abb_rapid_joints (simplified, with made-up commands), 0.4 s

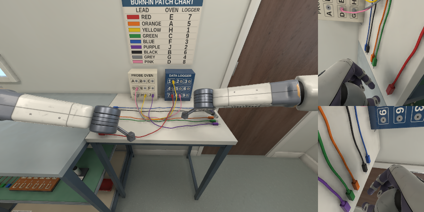R joints 122 38 -124 111 57 -91 57, 573 -291 53, -1 -71 -71, 100 -1 0, 7, tips 15 31 124, 15 63 125, 6 44 75, -10 40 66, -22 40 59. L joints 124 43 -121 132 56 -99 64, 481 266 52, 7 70 -71, -100 10 -1, 6, tips 15 -32 124, 15 -62 125, 7 -43 74, -10 -40 66, -21 -39 59. Torso joints 521. Base. Head 0 34. Camera 138 0 401, 83 0 -56, 0 -100 0
T_ROB_R: MoveAbsJ [121.6,37.8,-124.5,111.1,56.7,-91.0,56.9], v10, fine, tool0;
T_ROB_R: g_MoveTo 7.5;
T_ROB_R: Set_thumb [14.7,30.9,124.1];
T_ROB_R: Set_index [15.3,62.8,125.3];
T_ROB_R: Set_middle [6.4,44.0,74.6];
T_ROB_R: Set_ring [-9.8,40.1,66.0];
T_ROB_R: Set_little [-21.7,39.5,59.4];
T_ROB_L: MoveAbsJ [123.9,42.7,-121.1,132.2,56.4,-99.1,64.1], v10, fine, tool0;
T_ROB_L: g_MoveTo 6.2;
T_ROB_L: Set_thumb [14.8,-31.5,124.2];
T_ROB_L: Set_index [15.5,-62.1,125.3];
T_ROB_L: Set_middle [6.7,-43.5,74.1];
T_ROB_L: Set_ring [-9.9,-40.3,66.2];
T_ROB_L: Set_little [-21.4,-39.3,59.2];
Set_torso [520.6];
Set_base [0.0,0.0,0.0];
Set_head [0.1,34.3];

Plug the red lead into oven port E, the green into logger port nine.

T_ROB_R: MoveAbsJ [119.1,39.4,-126.2,110.0,53.7,-89.6,57.9], v80, fine, tool0;
T_ROB_R: g_MoveTo 7.7;
T_ROB_R: Set_thumb [15.1,31.0,124.1];
T_ROB_R: Set_index [15.3,62.7,125.3];
T_ROB_R: Set_middle [6.4,43.7,74.2];
T_ROB_R: Set_ring [-9.8,39.9,65.6];
T_ROB_R: Set_little [-21.4,39.6,58.8];
T_ROB_L: MoveAbsJ [120.9,42.0,-122.4,132.0,53.8,-98.7,66.0], v60, fine, tool0;
T_ROB_L: g_MoveTo 6.4;
T_ROB_L: Set_thumb [14.7,-31.6,124.2];
T_ROB_L: Set_index [15.1,-62.6,125.4];
T_ROB_L: Set_middle [6.6,-43.5,74.3];
T_ROB_L: Set_ring [-10.0,-40.0,65.8];
T_ROB_L: Set_little [-21.1,-39.4,59.3];
Set_head [-0.1,34.4];
